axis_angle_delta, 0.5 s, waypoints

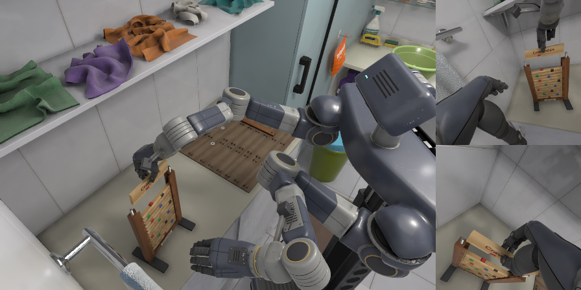R 651 -98 1180, 5 8 -100, 82 -58 0, 6, tips 15 36 124, 24 56 126, 6 57 125, -10 43 56, -22 42 51. L 464 167 1199, 15 -36 -92, -95 19 -23, 96, tips 15 12 123, 21 -106 124, 4 -106 125, -13 -107 122, -28 -104 102. Base. Camera 505 461 1852, -8 -71 -70, -99 11 0

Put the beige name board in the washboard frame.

right position: 0.2 -0.2 -3.0; rotation: 0.42 -0.14 -0.90 1.1; gripper: 0.0; thumb: 0.1 1.1 -0.3; index: -0.1 -0.7 -0.2; middle: 0.0 -0.6 -0.3; ring: 0.0 -0.1 0.0; little: 0.0 0.0 0.0
left position: 0.0 0.0 0.0; rotation: 0.67 -0.73 0.13 0.3
base: 0.0 0.0 0.0
